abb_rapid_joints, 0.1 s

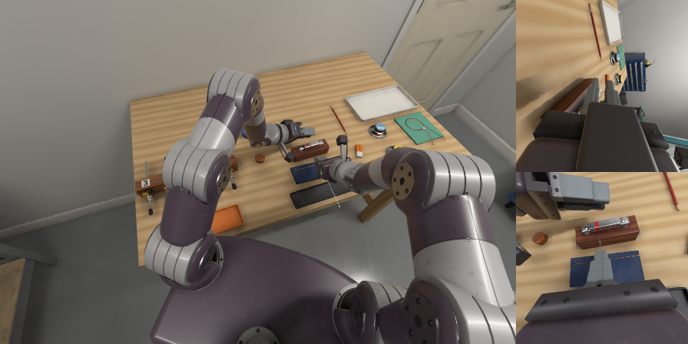R joints -9 -2 74 82 -47 -28 -155, 497 -45 916, 60 44 -67, 59 -81 0, 0. L joints -4 46 20 95 -52 -55 78, 595 9 939, 62 -69 -37, -13 -56 82, 15. Torso joints 699. Camera 8 21 1561, 50 16 -85, 30 -95 0
T_ROB_R: MoveAbsJ [-8.6,-1.7,74.4,82.0,-47.2,-27.8,-155.3], vmax, fine, tool0;
T_ROB_R: g_MoveTo 0.0;
T_ROB_L: MoveAbsJ [-3.8,45.8,19.9,94.9,-52.2,-55.1,78.5], vmax, fine, tool0;
T_ROB_L: g_MoveTo 14.8;
Set_torso [699.3];

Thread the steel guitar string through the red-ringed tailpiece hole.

! wait
